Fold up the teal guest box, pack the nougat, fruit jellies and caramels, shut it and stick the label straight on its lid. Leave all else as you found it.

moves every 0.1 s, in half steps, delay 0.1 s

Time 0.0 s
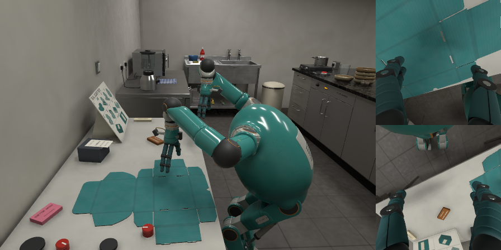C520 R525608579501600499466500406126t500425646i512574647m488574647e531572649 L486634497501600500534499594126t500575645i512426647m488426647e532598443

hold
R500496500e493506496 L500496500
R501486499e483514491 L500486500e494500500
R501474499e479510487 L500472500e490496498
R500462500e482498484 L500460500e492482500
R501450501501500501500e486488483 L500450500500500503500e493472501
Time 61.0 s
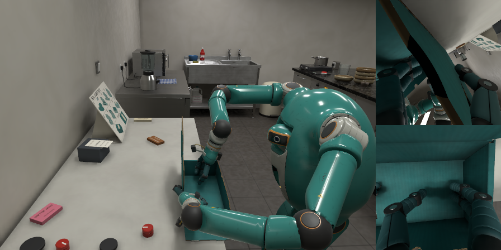C520 R515653491469595506497492600044t500468645i512530647m488530647e540581559 L504647458497534594417447516065t500541645i512459646m488459646e574614376

R497540500 Lt500500501
R499528501 L503520489
L503502475
R500526506503500497500 L504488446493496496500i500475498
Rt500497502 L507484421486490488500t500498499i500496500m500502500
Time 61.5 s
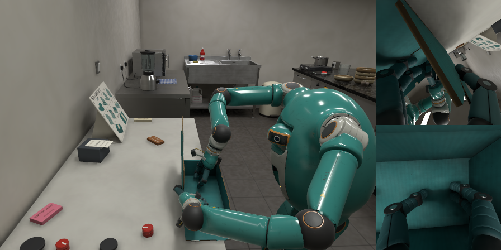C520 R515655491468595504496494600042t500471644i512530647m488531646e540583559 L504645453496536593416448516075t500543646i512442646m488459646e575611373

L507484424478484483500t500491499i500518501m500507500
Rt500496502 L502488442471480476500t500481496i500532500m500514498
R500526506m500498501 L498494452468478470500t500472493i500533497m500520496
Rt500495502 L495500455466478468500t500507500i500504500m500494500
L491506459465478470500t500517502
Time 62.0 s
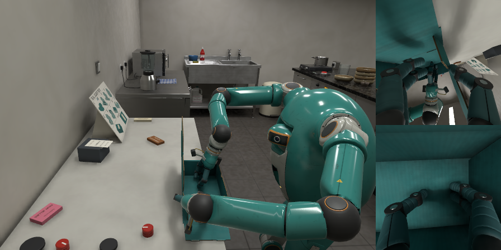C520 R515655491468595504496494600042t500471645i512530647m488531646e540583559 L505643437492561579404473511035t500524643i512470645m488474644e579594365

Rt500494503 L485512462465478470500t500525503
L479518464466478468500t500511501
Rm500498501 L476522467468478470500t500501500
Rt500493502 L483516480478484480500t500496500i500499500
hold
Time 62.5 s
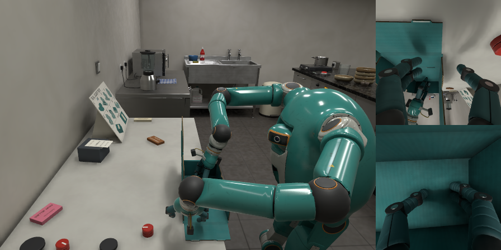C520 R515655491468595504496494600042t500471645i512530647m488530647e540583559 L501647427497582557400499497068t500544646i512460647m488459646e572587368

Rt500492502 L497504497
hold
Rt500492502
L497502500
Rt500491502 L497504500
L494506500
hold
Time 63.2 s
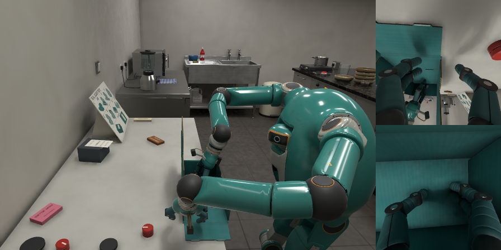C520 R515655491468595504496494600042t500470645i512530647m488530647e540583559 L501647427497583556400500496066t500542646i512460647m488459646e571587369

Rt500491502
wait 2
Rt500490502 L495502524t500499500i500501500m500501501
L495502547t500494499i500505499m500505500
L505502545t500497500i500502500m500503500
L519502531t500493499i500505499m500505499
